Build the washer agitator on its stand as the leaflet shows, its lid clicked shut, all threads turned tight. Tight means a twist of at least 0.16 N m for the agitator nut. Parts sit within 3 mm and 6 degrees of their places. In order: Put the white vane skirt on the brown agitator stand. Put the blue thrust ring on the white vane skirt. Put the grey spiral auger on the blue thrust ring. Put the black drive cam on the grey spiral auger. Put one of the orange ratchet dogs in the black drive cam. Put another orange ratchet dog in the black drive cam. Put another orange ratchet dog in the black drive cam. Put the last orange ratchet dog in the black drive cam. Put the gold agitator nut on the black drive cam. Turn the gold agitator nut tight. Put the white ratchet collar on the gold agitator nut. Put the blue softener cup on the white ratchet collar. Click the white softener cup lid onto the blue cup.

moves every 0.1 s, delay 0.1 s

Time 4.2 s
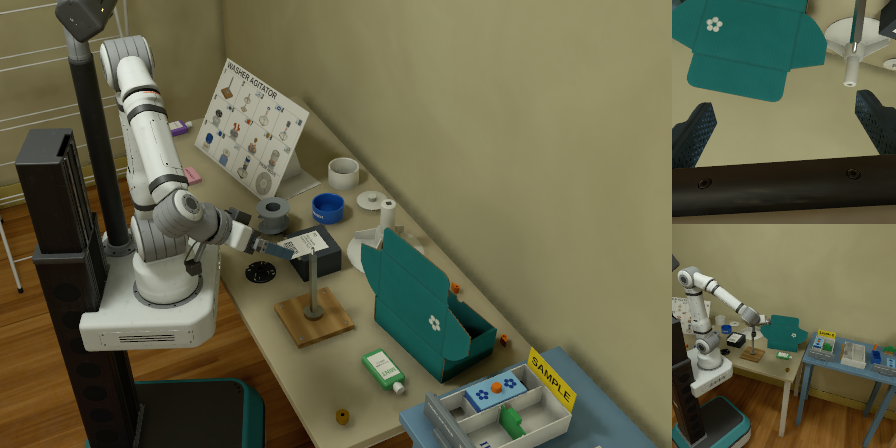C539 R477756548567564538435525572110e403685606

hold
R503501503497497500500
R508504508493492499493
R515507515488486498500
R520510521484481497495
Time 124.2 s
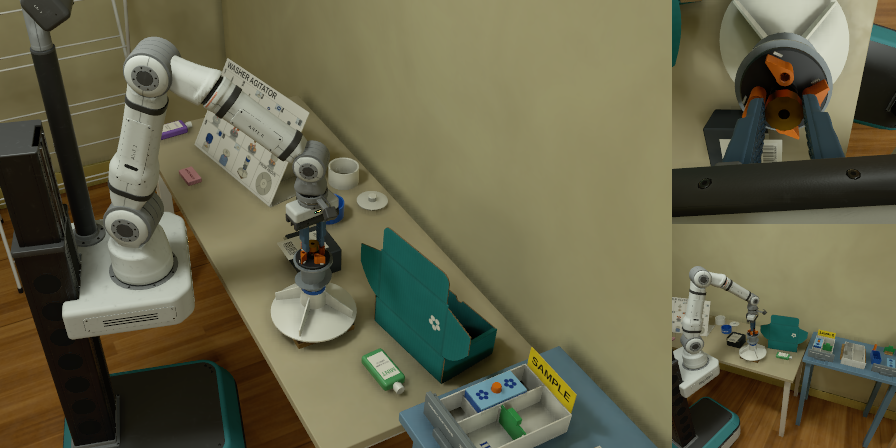C539 R495794593500600500406500465029e415687605

R499500501501564500500
R499500501501564500500
R499500501501563500500
R500500501501563500500
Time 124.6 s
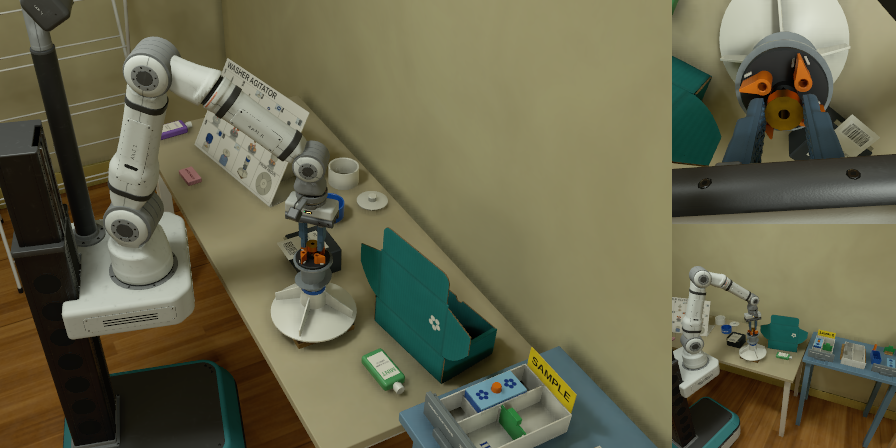C539 R495794593500600500414500551029e415686605

R500500501501563500500
R500500501500563501500
R500500501500559501500
R500500501501539500500
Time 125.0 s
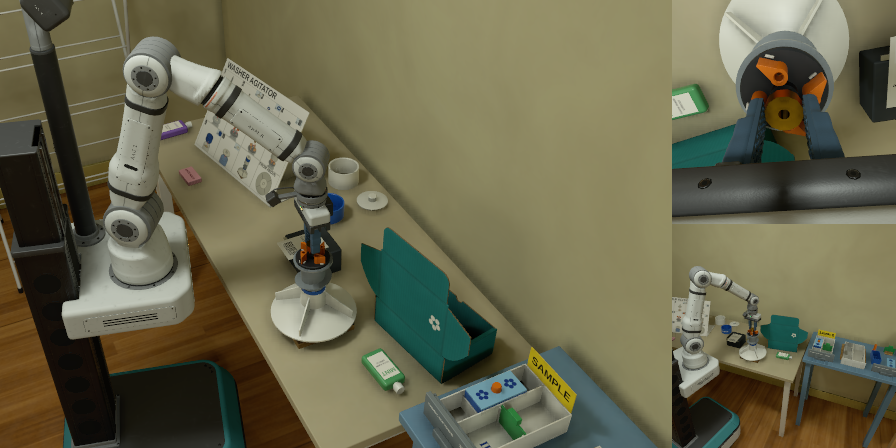C539 R495794593499600500473500596029e415687605

hold
R500500500500503500500
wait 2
R500500500500500500510
hold
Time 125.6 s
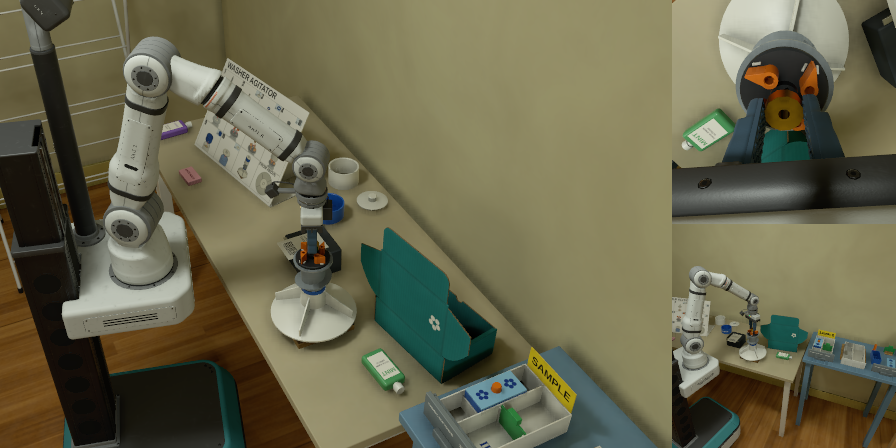C539 R495794593500600500497500600029e416687605

hold
hold
R500500500500496500500
R500500500500476500500
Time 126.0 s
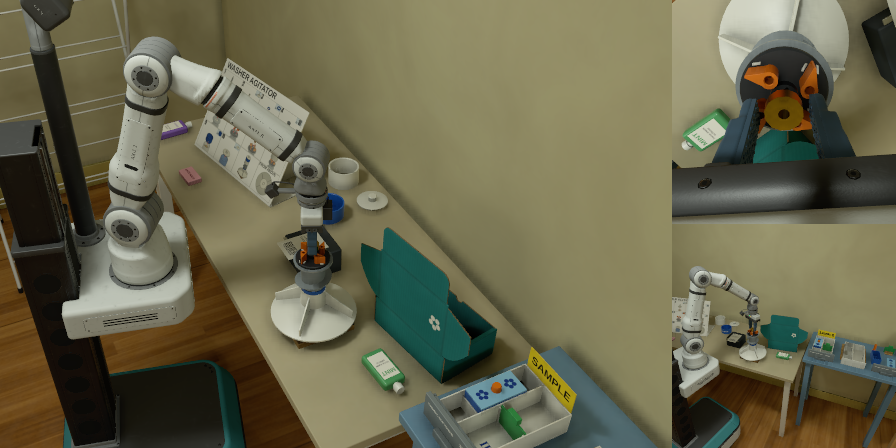C539 R495794593500600500497500600039e416687605

R500500500500453500500
R500500500500440500500
R500500500500437500500
R500500500500437500500
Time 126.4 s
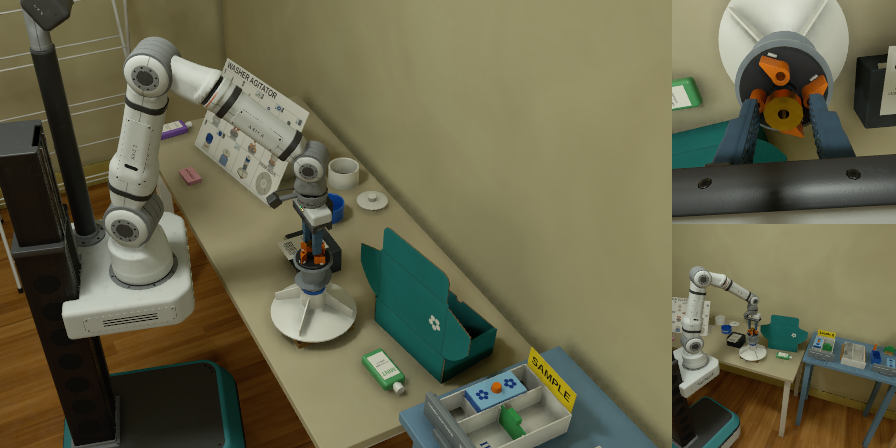C539 R495794593500600500446500584039e416687605

R500500500500437500500
R500499500500437500500
R500499500500437500500
R500500500500437500500
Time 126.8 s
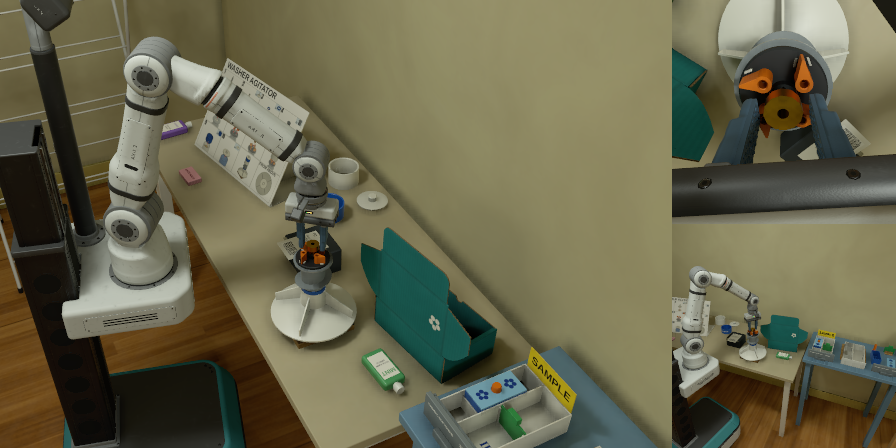C539 R495794593500600500400500501039e416687605

R500500500500437500500
R500500500500436500500
R500500500500436500500
R500500500500437500500
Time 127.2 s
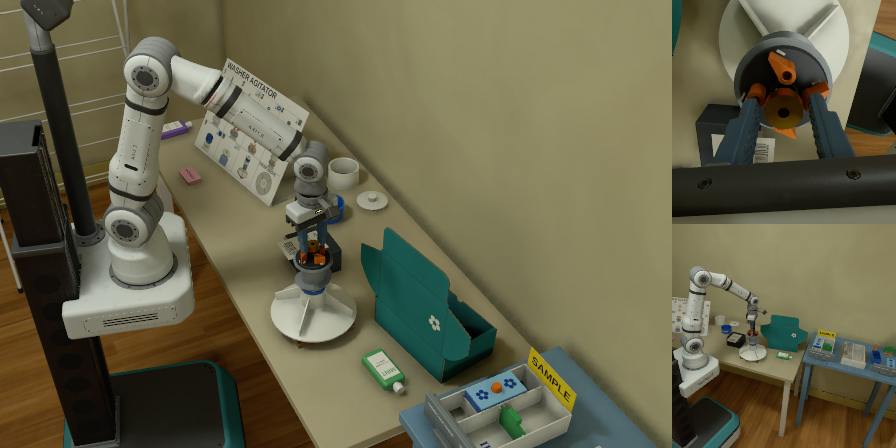C539 R495794593500600500437500423039e416687605

R500500500500437500500
R500500500500437500500
R500500500500437500500
R500500500500437500500
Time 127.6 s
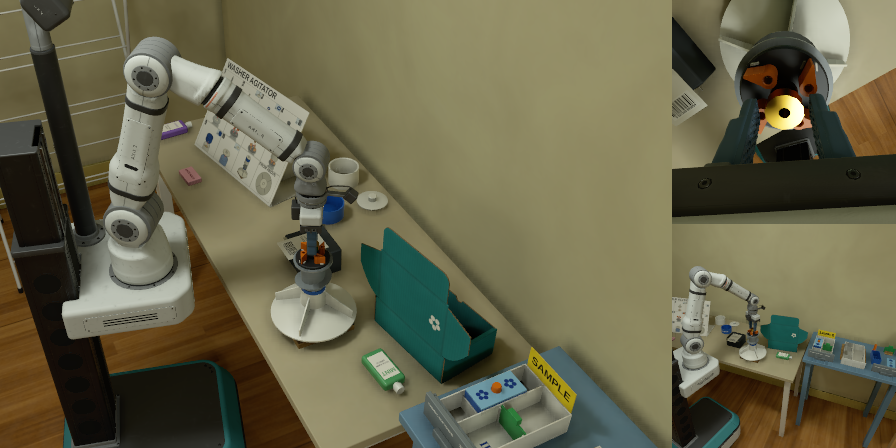C539 R495794593500600500520501402039e416687605

R500499500500437500500
R499499500500437500500
R499500500500437499500
R500500500500437499500
